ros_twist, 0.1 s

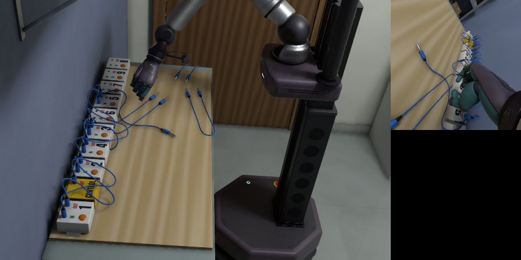R 593 150 111, 33 -5 -94, 15 99 1, 11, tips 17 29 106, 18 65 108, 7 43 74, -10 41 66, -22 39 59. Base. Camera 455 1613 1111, -4 -79 -61, -100 -1 7

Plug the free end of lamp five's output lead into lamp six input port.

twist: {linear: {x: -0.121, y: 0.103, z: -0.034}, angular: {x: 0.28, y: 0.83, z: -0.63}}
gripper: {position: 0.011}
thumb: {thumb_x: 0.000, thumb_y: 0.000, thumb_z: 0.000}
index: {index_x: 0.000, index_y: 0.000, index_z: 0.000}
middle: {middle_x: 0.000, middle_y: 0.000, middle_z: 0.000}
ring: {ring_x: 0.000, ring_y: 0.000, ring_z: 0.000}
little: {little_x: 0.000, little_y: 0.000, little_z: 0.000}
cmd_vel: {linear: {x: 0.000, y: 0.000}, angular: {z: 0.00}}
